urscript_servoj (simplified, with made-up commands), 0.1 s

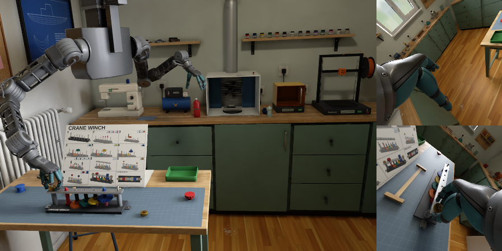R joints -48 45 28 92 94 -43 -66, 269 -564 97, 0 -1 -100, 91 41 -1, 34, tips 15 22 125, 24 72 125, 6 71 125, -10 40 64. L joints -39 28 50 144 56 -82 -1, 303 439 354, 0 0 -100, -100 0 0, 96, tips 15 12 123, 21 -106 124, 4 -106 125, -13 -107 122. Torso joints 569. Base. Camera 1408 -1138 660, -57 77 -28, 81 58 -5
right: servoj([-0.8357, 0.7815, 0.4901, 1.6076, 1.6334, -0.7531, -1.1533])
right: rq_move(165)
right: set_thumb([0.015, 0.022, 0.125])
right: set_index([0.024, 0.072, 0.125])
right: set_middle([0.006, 0.071, 0.125])
right: set_ring([-0.010, 0.040, 0.064])
left: servoj([-0.6836, 0.4928, 0.8733, 2.5090, 0.9730, -1.4230, -0.0178])
left: rq_move(0)
left: set_thumb([0.015, 0.012, 0.123])
left: set_index([0.021, -0.106, 0.124])
left: set_middle([0.004, -0.106, 0.125])
left: set_ring([-0.013, -0.107, 0.122])
set_torso([0.569])
set_base([0.000, 0.000, 0.0000])

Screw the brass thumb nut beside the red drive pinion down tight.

right: servoj([-0.7105, 0.8648, 0.4242, 1.4586, 1.7680, -1.0195, -1.5529])
right: rq_move(167)
right: set_thumb([0.015, 0.023, 0.125])
right: set_index([0.024, 0.071, 0.125])
right: set_ring([-0.010, 0.040, 0.065])
set_base([0.000, 0.000, -0.0003])
